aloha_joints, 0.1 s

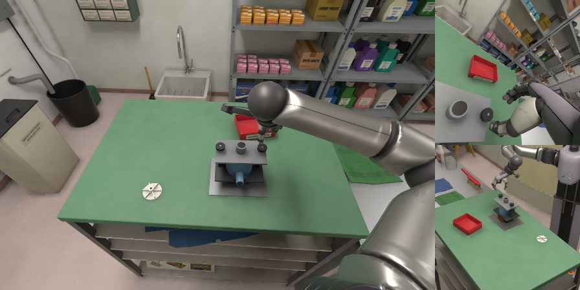R joints 106 76 84 121 -118 -102 94, 452 -307 206, 0 0 -100, 58 -82 0, 45, tips 13 10 105, 20 67 105, 5 69 105, -9 34 56. Torso joints 826. Base. Head -22 48. Camera 123 -32 617, 62 -25 -74, -38 -93 0
[1.859, 1.318, 1.473, 2.117, -2.064, -1.780, 1.649, 0.56, 0.013, 0.010, 0.105, 0.020, 0.067, 0.105, 0.005, 0.069, 0.105, -0.009, 0.034, 0.056, 0.826, 0.000, 0.000, 0.000, -0.385, 0.837]

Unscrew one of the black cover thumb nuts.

[1.831, 1.301, 1.444, 2.119, -2.083, -1.789, 1.743, 0.49, 0.013, 0.012, 0.104, 0.020, 0.065, 0.105, 0.005, 0.066, 0.105, -0.009, 0.034, 0.056, 0.826, 0.000, 0.000, 0.000, -0.385, 0.837]
